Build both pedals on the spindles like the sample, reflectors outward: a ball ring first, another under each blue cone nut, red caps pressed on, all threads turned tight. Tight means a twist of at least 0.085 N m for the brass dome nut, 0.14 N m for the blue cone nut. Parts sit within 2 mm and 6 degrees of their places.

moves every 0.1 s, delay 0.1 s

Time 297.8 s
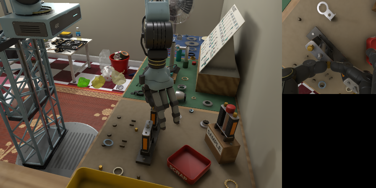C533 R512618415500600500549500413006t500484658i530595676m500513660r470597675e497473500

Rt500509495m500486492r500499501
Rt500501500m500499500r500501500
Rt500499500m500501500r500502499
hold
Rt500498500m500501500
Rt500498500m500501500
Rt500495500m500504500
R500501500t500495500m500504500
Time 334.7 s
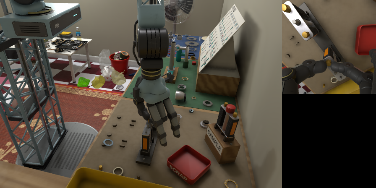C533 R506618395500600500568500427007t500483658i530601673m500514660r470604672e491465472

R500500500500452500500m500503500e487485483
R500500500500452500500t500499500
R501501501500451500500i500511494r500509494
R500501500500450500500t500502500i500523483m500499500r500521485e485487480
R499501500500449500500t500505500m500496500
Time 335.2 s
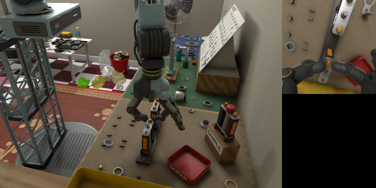C533 R506618396500600500600500507013t500481658i530608670m500517660r470608669e484458462

R500501501500448500500t500505500m500495500
R500501501500457500500t500505500m500495500e487491484
R500500500500478500500t500499500m500499500
R500501501t500501498i500505496m500496497r500499501
R500502500500500500500t500502497i500501499m500494496r500495504
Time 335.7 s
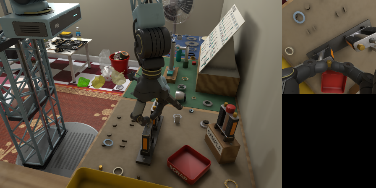C533 R506618396500600500573500568006t500484659i530619662m500514661r470624657e478453454

Ri500497502r500492507
Rt500505498i500494505m500493497r500492507
Ri500494504r500492506
R499501500500514500500i500496503r500492506
R499501500500535500500t500505497r500493505
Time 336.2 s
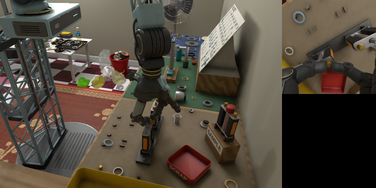C533 R506618396500600500574500567006t500484658i530612668m500513660r470614666e478453453

R500502501500548500500i500495503m500492496r500493505e515509522
R500502500500551500500i500497502r500495503
R500501499500551500500e516512523
R500501499500550500500i500497502
R500502500500549500500i500498501r500497501e514513522
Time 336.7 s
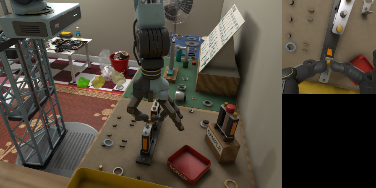C533 R506618396500600500600500495006t500484658i530608670m500513660r470606671e485458463

R500502500500548500500r500496502
R500501500500547500500i500499500r500495502
R499501499500546500500i500497501r500495503e512513519
R499501499500546500500i500496502r500495502
R500502500500545500500i500495503r500495502
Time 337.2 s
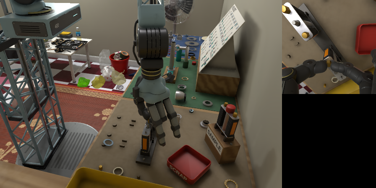C533 R506617395500600500553500415006t500484658i530603672m500513660r470600674e491465473

R500501500500536500500t500503498i500497502m500495497r500498501e507510513
R499501500500505500500t500501499i500501500m500498499r500502499
R499502500499473500500t500499500i500503498m500501500r500504499
R499501499500457500500e490486486
R500501500500453500500t500499500m500502500
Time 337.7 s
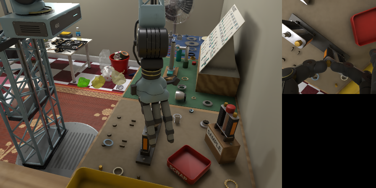C533 R506618395500600500542500409007t500484658i530602673m500514660r470600674e493467476

R502501501500453500500t500498500m500502500e489486484
R500501500500453500500t500497500m500502500r500499500
R500501500500452500500e488486483
R500501500500451500500t500499500i500510493m500501500r500511493
R500500501500450500500i500515490r500515490
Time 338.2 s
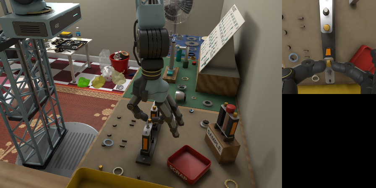C533 R506618395500600500597500474012t500481658i530604672m500516660r470600674e487460467

R500500501500450500500t500502500i500520486m500499500r500523483e485487481
R499501500500449500500t500506500m500495500r500517487
R500501501500448500500
R499501500500462500500m500495500
Rt500500499m500498499
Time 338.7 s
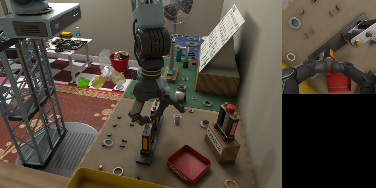C533 R506618396500600500578500562006t500484658i530624658m500514661r470624657e479454455

R501502501500511500500t500501498i500497503m500495497r500497503e506503508
R500502500500535500500t500502497i500493506m500494496r500493506
R500501500500549500500t500504497m500493496
R500501500500552500500t500505498i500492506m500492497r500492506e516512524
R500501499500551500500i500492506r500492506
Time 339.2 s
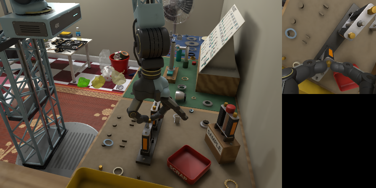C533 R506618396500600500598500521005t500484658i530618663m500513660r470618662e482455459

R500501499500550500500i500492506r500492506
R499502499500549500500i500492505m500492496r500492505e514513521
R499502500500548500500t500505497i500492505r500492505
R500502500500547500500i500493504r500492505e513514520
R499502499500546500500i500492504r500492505
